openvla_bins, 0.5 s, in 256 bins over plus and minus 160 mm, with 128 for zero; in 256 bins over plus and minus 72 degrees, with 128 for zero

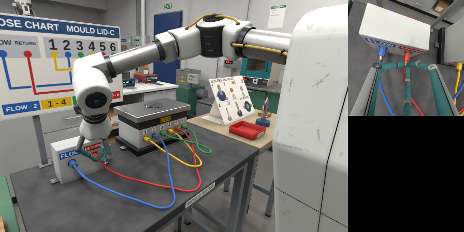R -250 142 659, -21 69 69, 91 -13 40, 5, tips 0 -9 200, 6 6 200, -4 8 200. Base. Camera 429, 4 -95 -32

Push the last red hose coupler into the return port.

122 123 137 128 128 128 3 128 128 128 129 129 128 128 128 128 128 128 128
